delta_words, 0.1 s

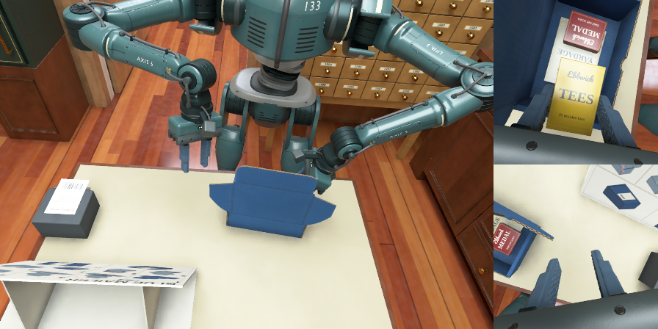R -76 567 511, -3 96 -27, -81 -18 -56, 40. L 195 693 548, -37 93 4, 9 -1 100, 54. Base. Camera 809, 6 74 67, 100 -8 0

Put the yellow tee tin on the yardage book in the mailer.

R right 0 L left 20 down 4 near 1 cw 3 close 6 B500500500
